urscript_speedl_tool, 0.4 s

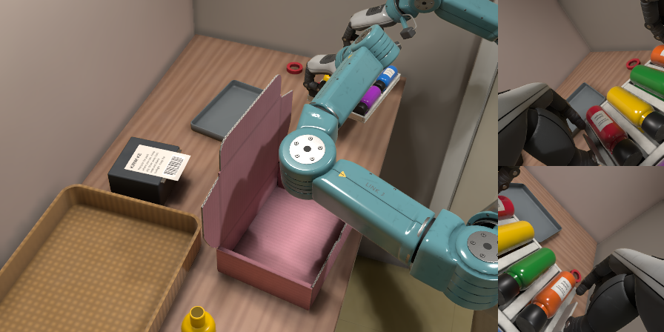R 272 831 1248, -1 99 11, -89 -6 45, 21, tips 14 22 124, 15 72 125, 6 43 74. L 170 833 1083, 0 99 11, 78 7 -63, 21, tips 13 -22 124, 15 -72 126, 6 -43 74. Base. Camera 960, 1 69 72, 100 -1 0

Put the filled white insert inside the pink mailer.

speedl(in_tool([0.000, 0.000, 0.000, 0.00, 0.00, 0.00]), a=5) # right
rq_move(238) # right
set_thumb([0.000, 0.000, 0.003]) # right
set_index([0.000, 0.000, 0.000]) # right
set_middle([0.000, 0.000, 0.000]) # right
speedl(in_tool([0.000, 0.000, 0.000, 0.00, 0.00, 0.00]), a=5) # left
rq_move(240) # left
set_thumb([0.000, 0.000, 0.000]) # left
set_index([0.000, 0.000, 0.000]) # left
set_middle([0.000, 0.000, 0.000]) # left
set_base([-0.045, 0.005, 0.052])
